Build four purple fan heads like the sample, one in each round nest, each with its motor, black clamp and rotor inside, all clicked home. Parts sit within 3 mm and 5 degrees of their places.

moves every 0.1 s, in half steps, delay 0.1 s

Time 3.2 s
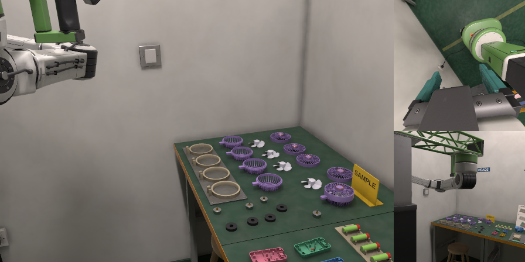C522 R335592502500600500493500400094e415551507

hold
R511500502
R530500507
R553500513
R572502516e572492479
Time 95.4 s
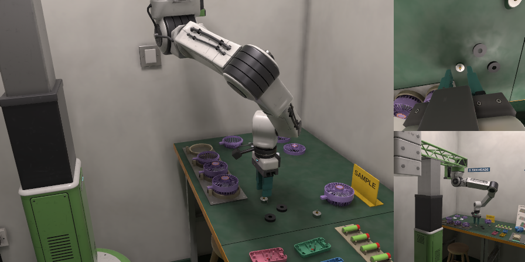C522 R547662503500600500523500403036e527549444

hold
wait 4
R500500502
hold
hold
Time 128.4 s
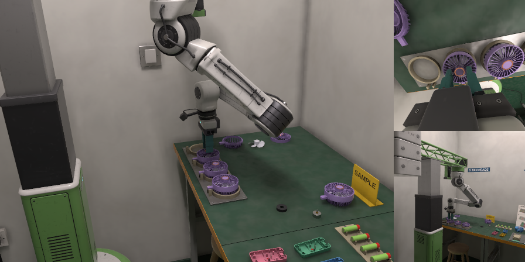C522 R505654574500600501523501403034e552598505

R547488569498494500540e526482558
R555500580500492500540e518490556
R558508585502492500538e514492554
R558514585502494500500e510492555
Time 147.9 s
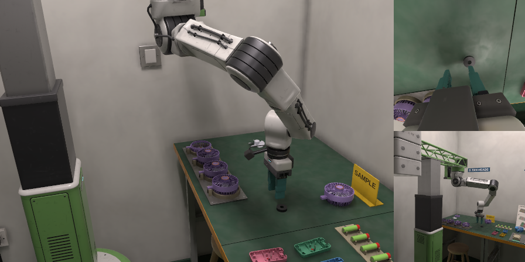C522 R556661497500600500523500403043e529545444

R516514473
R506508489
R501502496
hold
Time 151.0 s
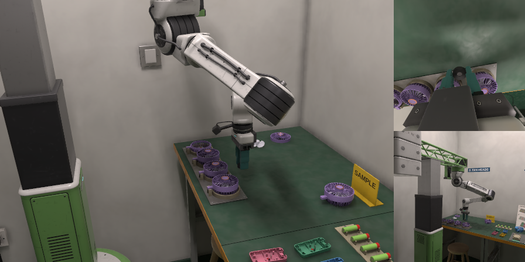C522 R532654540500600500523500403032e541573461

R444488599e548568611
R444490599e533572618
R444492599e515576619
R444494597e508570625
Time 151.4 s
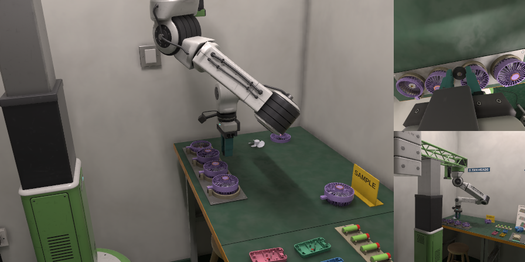C522 R520652561500600500523500403032e550588483

R444496597e520542637
R444500597e534510650
R444506599e524502648
R446512597e494518627
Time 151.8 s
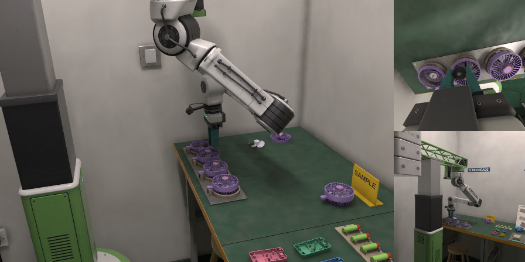C522 R509651581500600499522499403032e554597512

R453520581e473528592
R464526561e472526562
R480528536e481518532
R491526518
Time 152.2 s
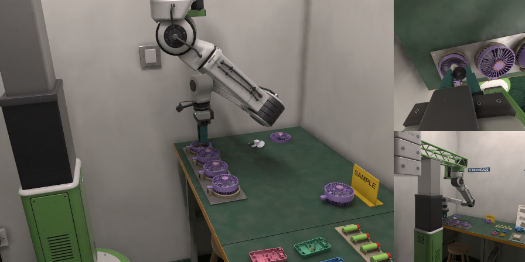C522 R499655598500600499522499403032e551602534

hold
R498504502
R500500500
hold
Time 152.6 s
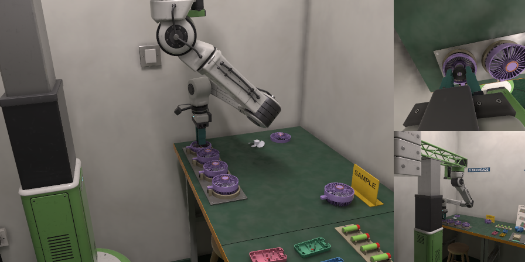C522 R498659601500600500523500403032e550603536

hold
R500512500
R500524500
R500524500
R500518500
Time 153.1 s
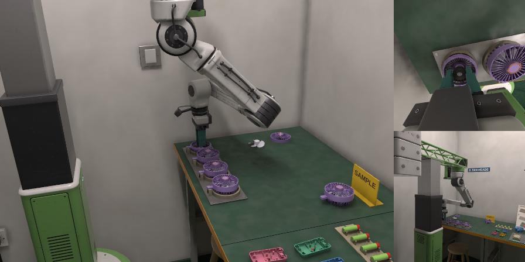C522 R498662601500600500522500403032e549604535

R500514498
R500514500
R500516500
R500518500e493508493
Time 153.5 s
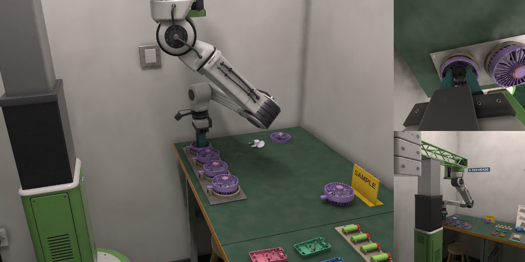C522 R498665600500600500523500403032e549604535

R500520498
R500526498
R500526498
R500524498
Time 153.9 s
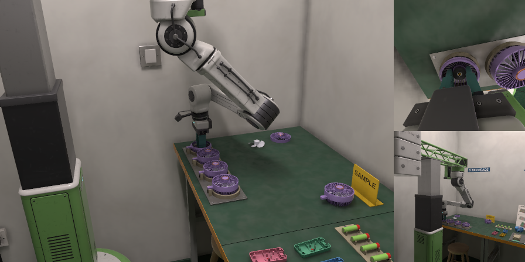C522 R498666601500600500523500403032e548604534

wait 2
R500512498
R500502498500500500510
R500500498500500500506
R500498498
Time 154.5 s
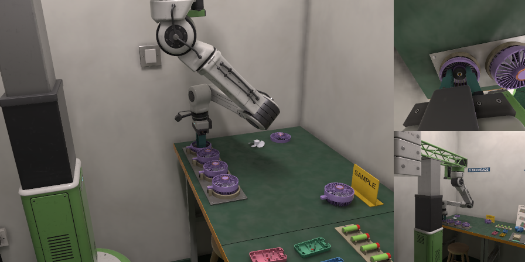C522 R498666600500600500523500403032e549604535

hold
hold
hold
R500500500
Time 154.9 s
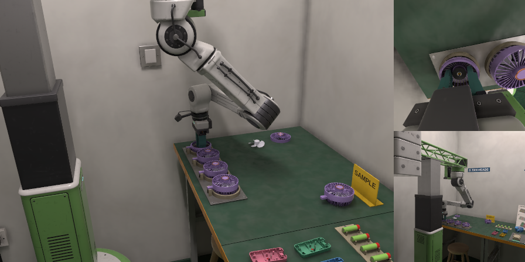C522 R498666600500600500523500403038e549604535

hold
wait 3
R500482500
R502464500500500500496e505496503
R509444503e509490505
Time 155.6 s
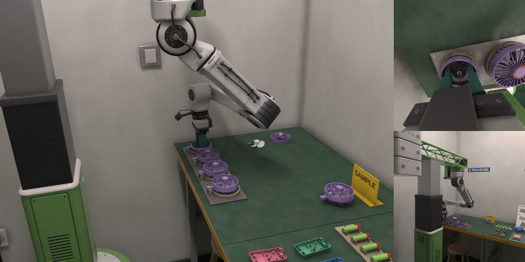C522 R498662600500600500523500403038e549604535

R519436505e529466515
R547440512e549442514
R574454517e548444498
R593474520e537456481
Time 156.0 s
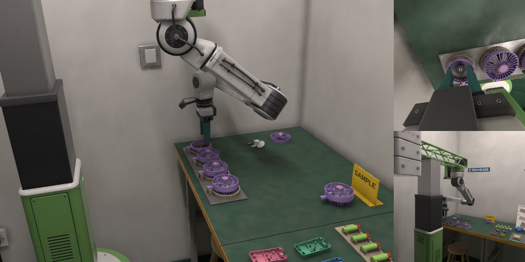C522 R507650603500600500523500403034e557594536

R599492521e528468475
R599506523e520474476
R599516523e515480481
R597522522e512482486
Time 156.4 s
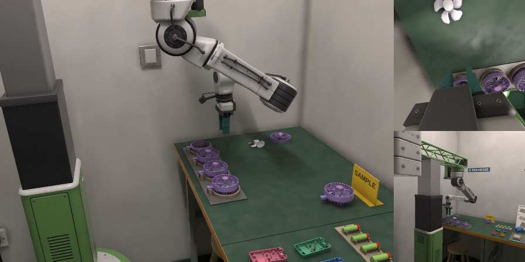C522 R528651607500600500523500403034e562589532

R597526522e509486492
R595530522e506490499
R591534521e505494503
R578532519e501498508
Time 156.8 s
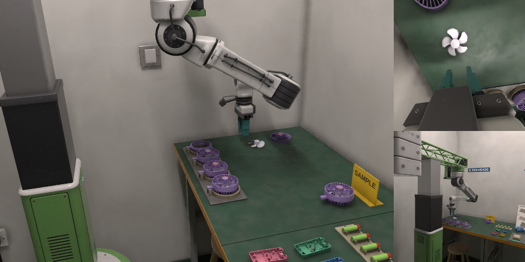C522 R548657612500600500523500403034e563586531

R564528515
R542522509
R525516506
R511508502
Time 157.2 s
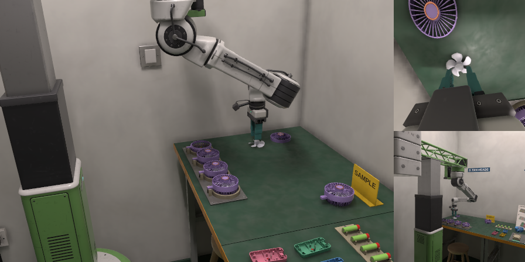C522 R558662614500600500523500403034e563586533

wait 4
R498500500
hold
hold
hold
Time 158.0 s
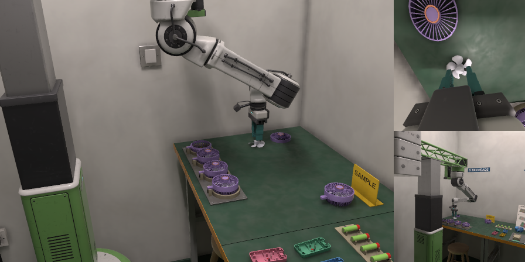C522 R558662614500600500523500403034e563586533

R498508500
R496516501
R498518500
R500514498500500500476
R500510498
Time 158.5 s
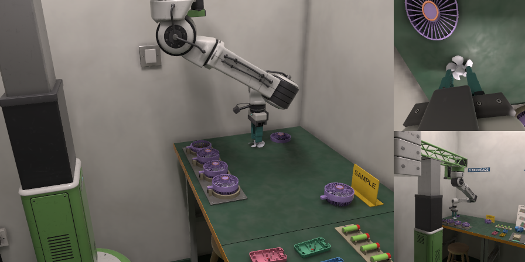C522 R558665614500600500523500403034e562587534

hold
hold
hold
hold
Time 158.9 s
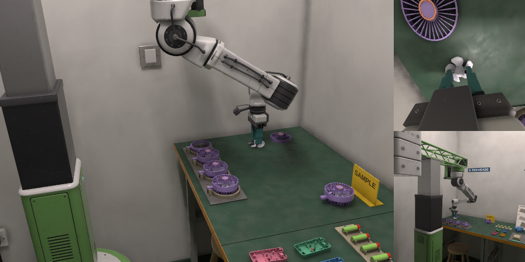C522 R558666614500600500523500403032e562588533

R500500500
hold
hold
hold
R492486499
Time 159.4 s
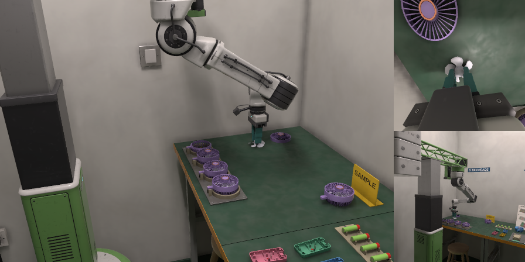C522 R558666614500600500523500403021e562588533

R479472496
R460464491
R441464486e500502488
R420466482e496508490
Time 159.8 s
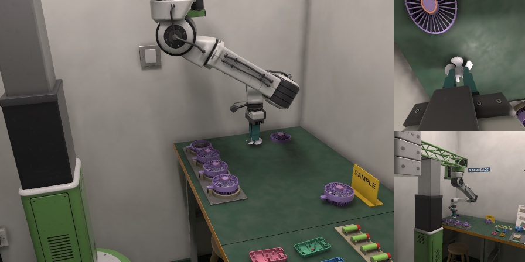C522 R553662613500600500523500403021e563587532

R407470478e493512495
R401476477e490514502
R399482477e487516508
R399486477e484520513
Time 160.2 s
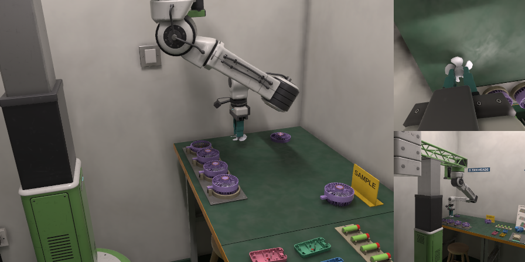C522 R535656609500600500523500403021e562589531

R399488477e481524518
R399492477e477526522
R399496477e474528527
R413502479e474528527
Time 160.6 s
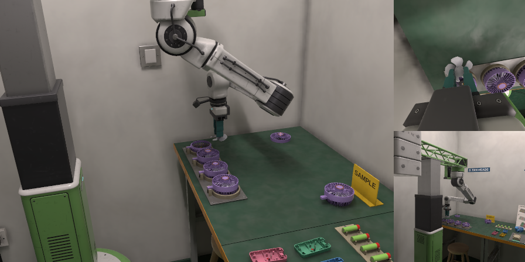C522 R514653604500600500522500403021e558594534

R430506484e477526520
R454510490
R473512495
hold
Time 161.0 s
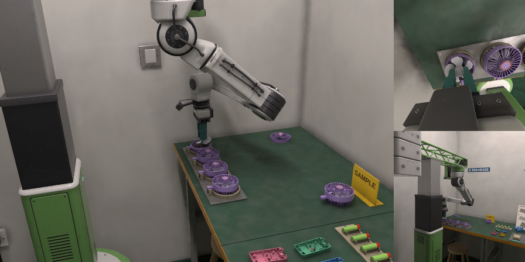C522 R498655601500600500523500403021e553599539

R496502499
R500500500
hold
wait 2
R500510500
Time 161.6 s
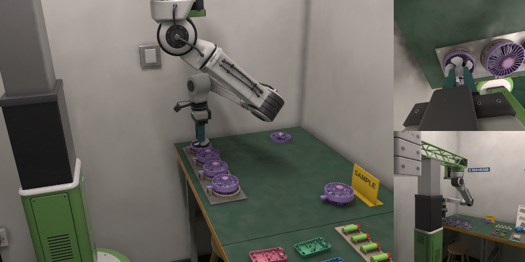C522 R497655600500600500523500403021e553599539

R500520500
R500522500
R500516498
R500516498
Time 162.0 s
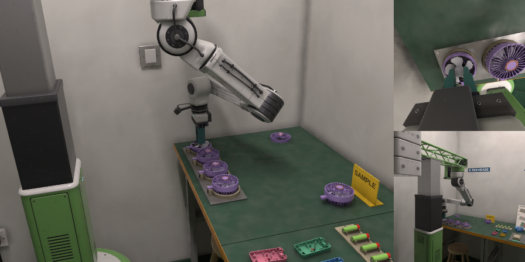C522 R497659601500600500522500403021e552600538

R500516500
R500518500
R500524500e491510493
R500524500
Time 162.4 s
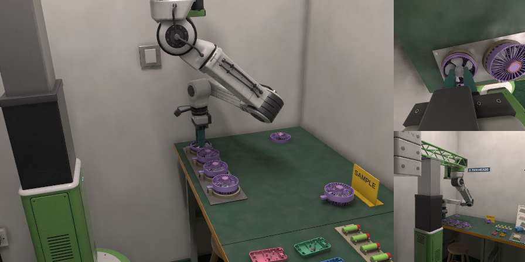C522 R497661600500600500523500403021e552600538

hold
hold
R500512500
R500502500498500500510
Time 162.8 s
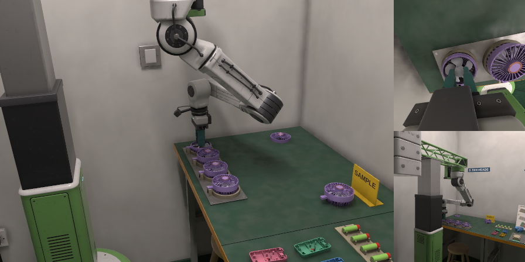C522 R497661600500600500523500403021e552601537

R500500500
R500500500
hold
R500498500
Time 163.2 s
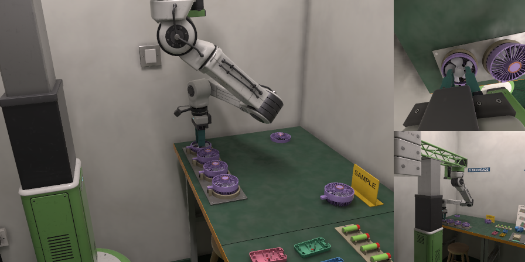C522 R497661600500600499523500403031e552600538

hold
hold
hold
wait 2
R502482500
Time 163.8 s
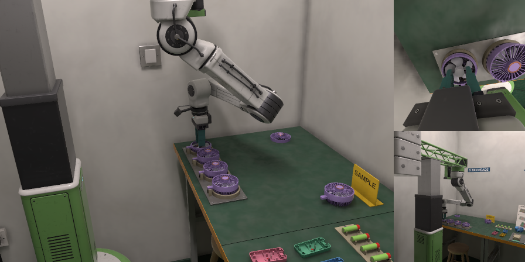C522 R497660600500600500523500403031e552600538

R511466502500500500506
R536466510e517482493
R567478521e524478484
R592490529e529470479
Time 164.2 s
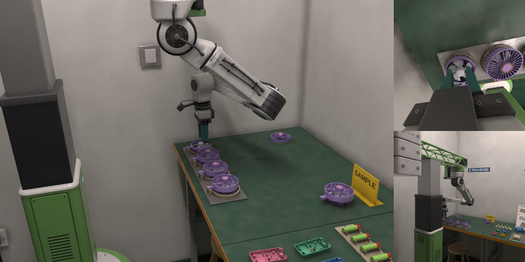C522 R502655602500600500523500403036e554598538

R607496532e529466481
R611500533e526468483
R611504533e523472490
R611506533e519474495
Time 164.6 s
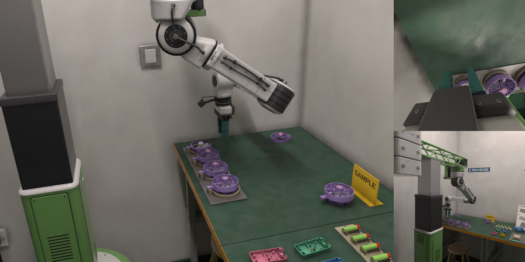C522 R527654609500600499523499403037e561590534

R609506534e516476501
R609508534e514478508
R610508536e511480514
R612510535
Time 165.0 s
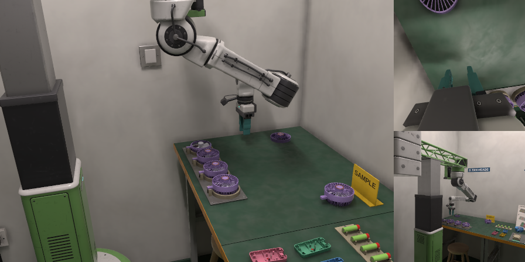C522 R551656617499600499523499403037e563585536

R609512534
R609514534
R607514532
R592514529
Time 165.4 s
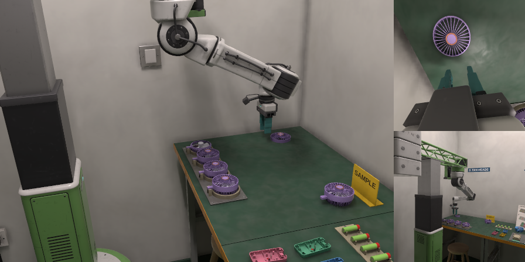C522 R571658623499600499523499403037e565582541

R575512523
R549512516
R532510511
R515506503
